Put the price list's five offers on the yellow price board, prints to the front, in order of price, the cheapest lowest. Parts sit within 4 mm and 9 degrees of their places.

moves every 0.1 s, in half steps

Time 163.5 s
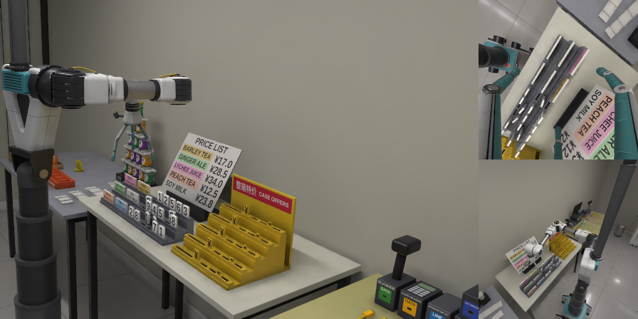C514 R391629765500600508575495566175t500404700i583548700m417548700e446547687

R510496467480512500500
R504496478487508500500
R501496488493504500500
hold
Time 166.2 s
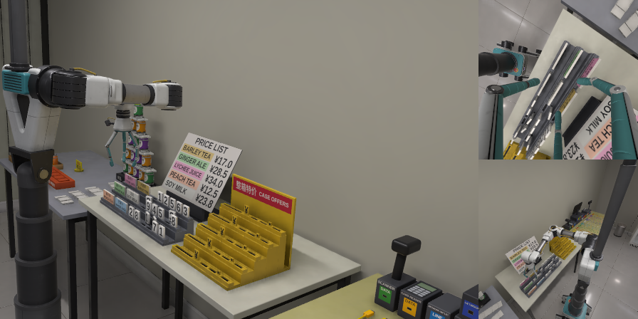C514 R378640768500600500578500563087t500451700i543525700m457525700e436555698

R450572522t500512500i490494500m510494500e457542530
R450572522t500512500i489494500m511494500e455542529
R451574521t500512500i489494500m511494500e454546528
R451574521t500513500i489494500m511494500e453546525
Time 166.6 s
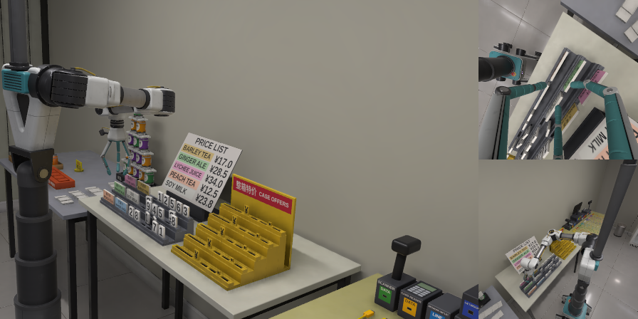C514 R371652771500600499578500563055t500467700i530517700m470517700e429561703

R454572520t500512500i489494500m511494500e457542520
R458568518t500505499i494497499m506497499
R463562515t500516495i480489493m520489493
R470556513t500501500i498499500m502499500
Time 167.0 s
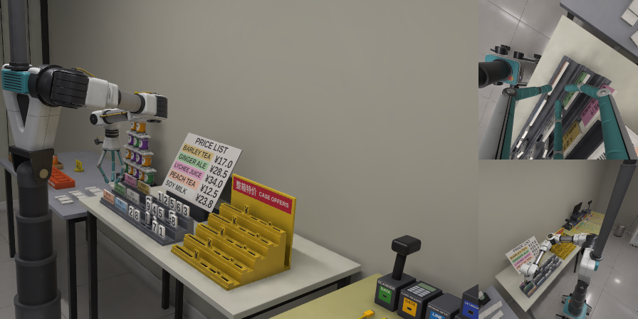C514 R365662774500600500578500563031t500478699i519511699m481511699e421568707

R478550509t500509498i489493497m511493497
R486542505t500494502i507504503m493504503
R492532501
R496520499
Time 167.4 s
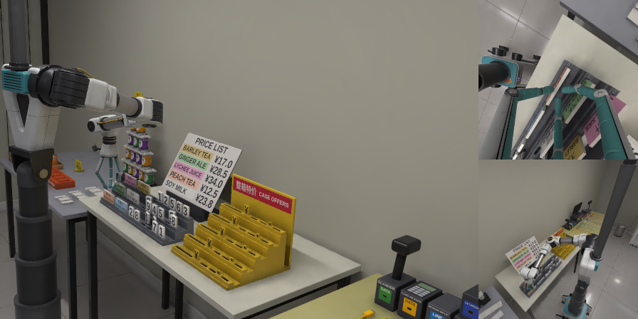C514 R362671776500600500578500563023t500481699i515509699m485509699e418572707

R497510500
hold
hold
hold
hold
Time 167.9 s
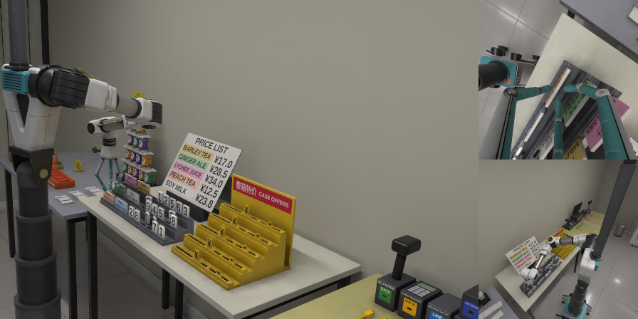C514 R362673776500600500578500563027t500480699i517510699m483510699e417573707

R498510499
R498522499
R498536499
R497544500t500502500i498499500m502499500
